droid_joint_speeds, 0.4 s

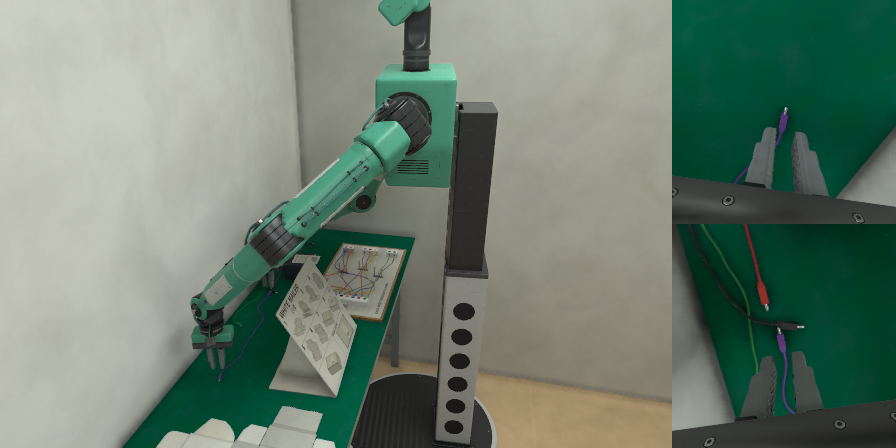R joints 23 -3 -25 55 7 -77 -64, 575 -90 43, 0 0 -100, -100 6 0, 16. L joints 52 36 -100 56 80 -47 -52, 584 366 43, 0 0 -100, 98 20 0, 16. Torso joints 896. Base. Camera 13 1428 990, 18 -90 -41, -98 -18 -3

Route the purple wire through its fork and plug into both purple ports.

[-0.01, 0.01, 0.00, 0.01, 0.01, 0.00, -0.01, 0.85, 0.01, 0.00, 0.00, 0.03, -0.02, -0.01, 0.03, 0.85, 0.000, 0.000, 0.000, 0.000]
